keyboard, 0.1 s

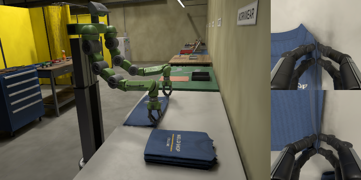R 108 605 1295, 5 100 -1, 96 -5 -28, 1, tips 18 -4 147, 18 13 147, -18 12 147, -18 -5 146. L 281 605 1874, 5 100 -2, 96 -5 -28, 2, tips 18 10 147, 18 -9 146, -18 -7 146, -18 10 147. Base. Camera 1448, -1 28 96, 100 5 0

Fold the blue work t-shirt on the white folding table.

R> d5 f4 s1 x1 L> d4 f3 s1 j1 x2
